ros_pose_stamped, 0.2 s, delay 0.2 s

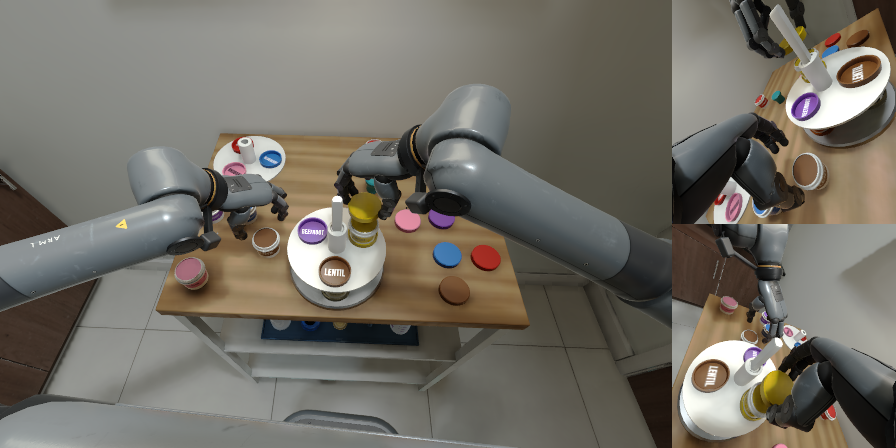R 463 -10 168, 3 0 -100, 51 86 1, 47, tips 17 15 124, 27 79 125, 6 78 124, -14 43 56. L 466 184 82, 8 6 -99, -71 71 -1, 62, tips 17 -7 123, 27 -86 125, 6 -86 124, -13 -40 67. Base. Head 5 55. Camera 122 8 590, 57 5 -82, 9 -100 0
right_pose: {position: {x: 0.4630, y: -0.0103, z: 0.1681}, orientation: {x: 0.262, y: 0.965, z: 0.003, w: 0.013}}
right_gripper: {position: 0.0474}
right_thumb: {thumb_x: 0.0166, thumb_y: 0.0149, thumb_z: 0.1235}
right_index: {index_x: 0.0265, index_y: 0.0795, index_z: 0.1248}
right_middle: {middle_x: 0.0056, middle_y: 0.0782, middle_z: 0.1242}
right_ring: {ring_x: -0.0136, ring_y: 0.0430, ring_z: 0.0563}
left_pose: {position: {x: 0.4662, y: 0.1838, z: 0.0816}, orientation: {x: -0.383, y: 0.922, z: 0.014, w: 0.050}}
left_gripper: {position: 0.0623}
left_thumb: {thumb_x: 0.0170, thumb_y: -0.0072, thumb_z: 0.1234}
left_index: {index_x: 0.0272, index_y: -0.0863, index_z: 0.1247}
left_middle: {middle_x: 0.0056, middle_y: -0.0858, middle_z: 0.1244}
left_ring: {ring_x: -0.0131, ring_y: -0.0404, ring_z: 0.0666}
base: {forward: 0.0000, left: 0.0000, turn_left: 0.000}
head: {pan: 0.095, tilt: 0.960}

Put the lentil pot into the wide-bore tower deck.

right_pose: {position: {x: 0.4634, y: -0.0107, z: 0.1682}, orientation: {x: 0.263, y: 0.965, z: 0.004, w: 0.013}}
right_gripper: {position: 0.0326}
right_thumb: {thumb_x: 0.0205, thumb_y: 0.0467, thumb_z: 0.1155}
right_index: {index_x: 0.0256, index_y: 0.0621, index_z: 0.1219}
right_middle: {middle_x: 0.0056, middle_y: 0.0640, middle_z: 0.1204}
right_ring: {ring_x: -0.0135, ring_y: 0.0431, ring_z: 0.0564}
left_pose: {position: {x: 0.4586, y: 0.1785, z: 0.0769}, orientation: {x: -0.441, y: 0.896, z: 0.021, w: 0.057}}
left_gripper: {position: 0.0628}
left_thumb: {thumb_x: 0.0170, thumb_y: -0.0067, thumb_z: 0.1234}
left_index: {index_x: 0.0269, index_y: -0.0862, index_z: 0.1247}
left_middle: {middle_x: 0.0056, middle_y: -0.0864, middle_z: 0.1244}
left_ring: {ring_x: -0.0132, ring_y: -0.0404, ring_z: 0.0667}
head: {pan: 0.092, tilt: 0.959}
